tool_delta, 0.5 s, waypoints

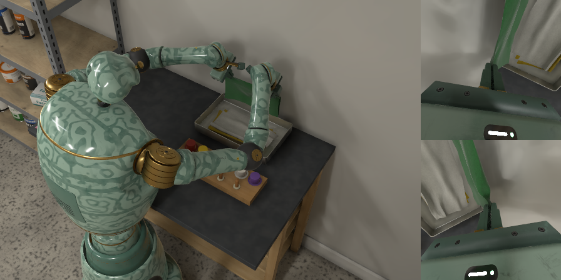R 243 1213 1314, 31 84 45, 48 -54 69, 4. L 77 1211 1423, 31 84 45, -48 54 -69, 3. Base. Camera 1413, 0 75 66, 100 0 0

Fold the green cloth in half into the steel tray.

R485501531496500500502 L516499531504500500503 B500500500
